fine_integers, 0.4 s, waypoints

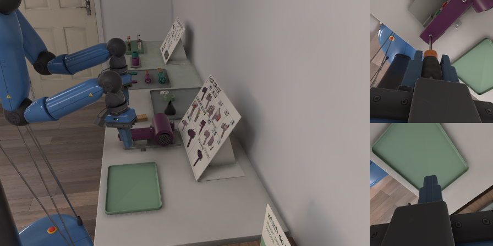R 341 -391 186, 14 -11 -98, 58 -80 17, 0. L 438 -131 212, 2 -1 -100, 16 -99 1, 30. Base. Camera -22 -1294 802, 48 73 -49, 84 -55 1
34108,-39080,18618,28441,9322,1521,0,43831,-13094,21236,31232,2500,253,3024,0,0,0

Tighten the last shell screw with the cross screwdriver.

34125,-39092,18604,28443,9323,1519,0,43818,-13036,21157,26731,16389,188,0,3,20,3
